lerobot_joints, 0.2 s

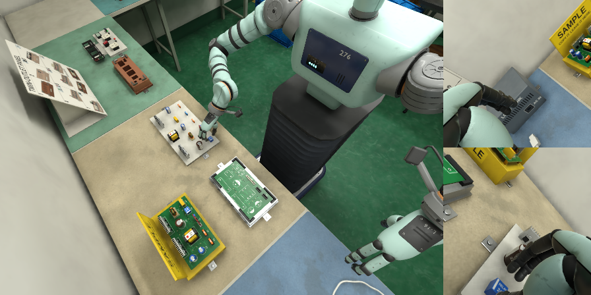R joints 28 49 -41 125 47 -97 89, 436 -190 48, 4 0 -100, 100 1 4, 23, tips 12 21 105, 18 57 105, 4 57 105. L joints 82 105 -57 121 113 -81 66, 442 347 346, 0 0 -100, -100 0 0, 81, tips 13 10 103, 18 -89 104, 3 -90 105. Torso joints 273. Base. Camera 645 225 767, -26 -41 -87, -78 62 -7
{"right_j1.pos": 27.5, "right_j2.pos": 48.8, "right_j3.pos": -40.5, "right_j4.pos": 125.1, "right_j5.pos": 47.3, "right_j6.pos": -96.9, "right_j7.pos": 89.4, "right_grip.pos": 28, "right_thumb_x.pos": 12.4, "right_thumb_y.pos": 21.5, "right_thumb_z.pos": 104.6, "right_index_x.pos": 17.6, "right_index_y.pos": 57.1, "right_index_z.pos": 105.2, "right_middle_x.pos": 3.6, "right_middle_y.pos": 56.7, "right_middle_z.pos": 105.3, "left_j1.pos": 81.8, "left_j2.pos": 104.5, "left_j3.pos": -56.7, "left_j4.pos": 121.1, "left_j5.pos": 112.6, "left_j6.pos": -81.1, "left_j7.pos": 66.2, "left_grip.pos": 100, "left_thumb_x.pos": 12.7, "left_thumb_y.pos": 10.3, "left_thumb_z.pos": 103.3, "left_index_x.pos": 17.8, "left_index_y.pos": -89.0, "left_index_z.pos": 104.3, "left_middle_x.pos": 3.5, "left_middle_y.pos": -89.5, "left_middle_z.pos": 105.3, "t1.pos": 273.4, "forward.pos": 0.0, "left.pos": 0.0, "turn_left.pos": 0.0}

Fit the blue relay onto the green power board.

{"right_j1.pos": 26.2, "right_j2.pos": 48.2, "right_j3.pos": -41.6, "right_j4.pos": 123.3, "right_j5.pos": 43.8, "right_j6.pos": -93.4, "right_j7.pos": 88.1, "right_grip.pos": 18, "right_thumb_x.pos": 12.4, "right_thumb_y.pos": 27.5, "right_thumb_z.pos": 104.6, "right_index_x.pos": 17.6, "right_index_y.pos": 53.1, "right_index_z.pos": 105.2, "right_middle_x.pos": 3.6, "right_middle_y.pos": 51.7, "right_middle_z.pos": 105.3, "left_j1.pos": 81.8, "left_j2.pos": 104.5, "left_j3.pos": -56.7, "left_j4.pos": 121.1, "left_j5.pos": 112.6, "left_j6.pos": -81.1, "left_j7.pos": 66.1, "left_grip.pos": 100, "left_thumb_x.pos": 12.7, "left_thumb_y.pos": 10.3, "left_thumb_z.pos": 103.3, "left_index_x.pos": 17.8, "left_index_y.pos": -89.0, "left_index_z.pos": 104.3, "left_middle_x.pos": 3.5, "left_middle_y.pos": -89.5, "left_middle_z.pos": 105.2, "t1.pos": 273.4, "forward.pos": 0.0, "left.pos": 0.1, "turn_left.pos": 0.0}
